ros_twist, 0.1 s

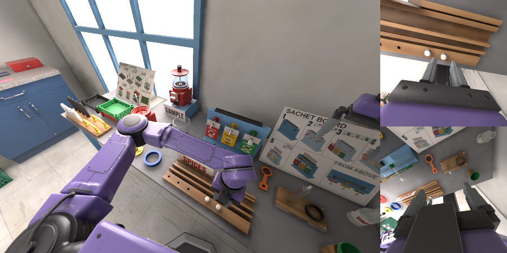R 451 -300 345, 0 0 -100, -46 -89 0, 94. L 311 -41 86, -8 2 -100, -23 -97 0, 34. Base. Camera 129 25 608, 69 22 -69, 30 -95 0

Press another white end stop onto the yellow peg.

right_twist: {linear: {x: 0.000, y: 0.000, z: 0.000}, angular: {x: 0.00, y: 0.00, z: 0.00}}
right_gripper: {position: 0.094}
left_twist: {linear: {x: -0.004, y: 0.000, z: -0.008}, angular: {x: 0.03, y: 0.07, z: 0.00}}
left_gripper: {position: 0.034}
cmd_vel: {linear: {x: 0.000, y: 0.000}, angular: {z: 0.00}}
